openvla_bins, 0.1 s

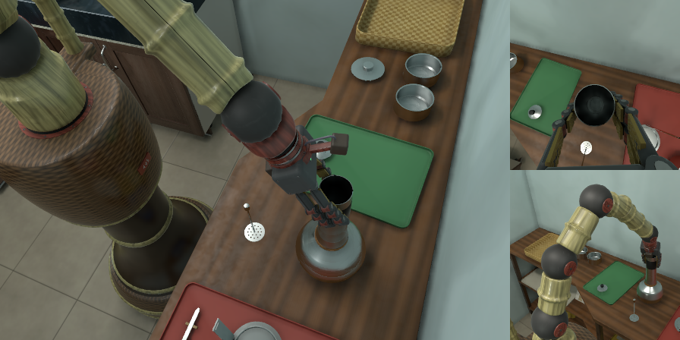R 142 57 726, 53 49 69, -9 85 -53, 59. Base. Camera 930, -13 -53 -84

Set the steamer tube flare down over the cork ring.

128 128 128 128 128 128 139 128 128 128
